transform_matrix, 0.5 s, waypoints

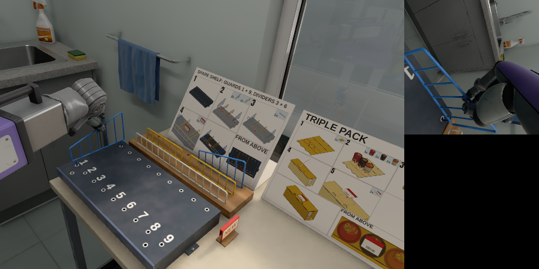R 585 413 993, 50 17 -85, -29 96 2, 0, tips 15 43 122, 24 54 121, 6 52 123, -9 30 73, -18 31 66. Base. Camera 376 -385 1474, 51 68 -53, 82 -56 8
matrix: -0.818 -0.286 0.500 0.585 -0.233 0.958 0.167 0.413 -0.526 0.020 -0.850 0.993; gripper: 0.000; thumb: 0.015 0.043 0.122; index: 0.024 0.054 0.121; middle: 0.006 0.052 0.123; ring: -0.009 0.030 0.073; little: -0.018 0.031 0.066
base: 0.000 0.000 0.000

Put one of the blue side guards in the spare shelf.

matrix: -0.816 -0.294 0.498 0.584 -0.241 0.956 0.170 0.414 -0.526 0.019 -0.851 0.990; thumb: 0.015 0.045 0.121; middle: 0.006 0.051 0.122; little: -0.017 0.032 0.066
